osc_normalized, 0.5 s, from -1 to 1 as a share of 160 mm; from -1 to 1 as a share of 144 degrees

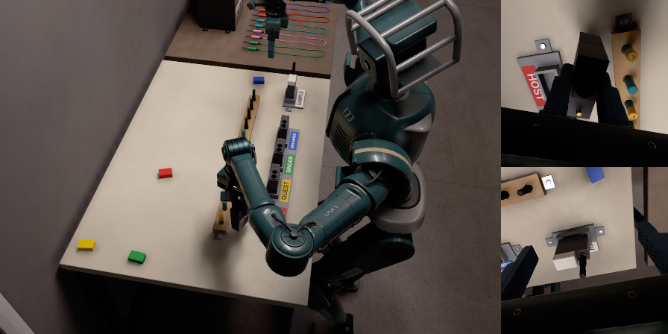R 379 -409 1056, -1 0 -100, 0 -100 0, 110. L 369 242 968, -5 7 -100, 92 -39 -7, 26. Base. Camera 217 989 1995, 11 -65 -75, -98 -18 1

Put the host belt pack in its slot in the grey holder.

[0.000, 0.000, 0.000, 0.000, 0.000, 0.000, -1.00, -0.348, -0.290, 0.000, 0.006, 0.011, 0.139, 1.00, 0.000, 0.000, 0.000]
